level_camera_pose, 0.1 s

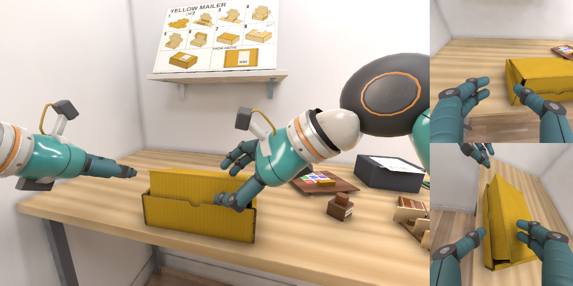R 21 146 286, -58 62 52, 30 -43 85, 51, tips 0 -34 145, 12 33 146, -12 34 146. L -189 137 316, 29 50 81, 94 0 -34, 39, tips 0 29 145, 12 -28 147, -12 -27 146. Base. Head 13 15. Camera 1068, 0 25 97, 100 0 0
R505537322442562552530457585051t500500500i500500500m500500500 L453534329529550581594500466039t500500500i500500500m500500500 B500500500 E500500

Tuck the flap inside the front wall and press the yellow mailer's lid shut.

R505536321441564550538467586052m500499500 L453534329529550581594500466040i500499500
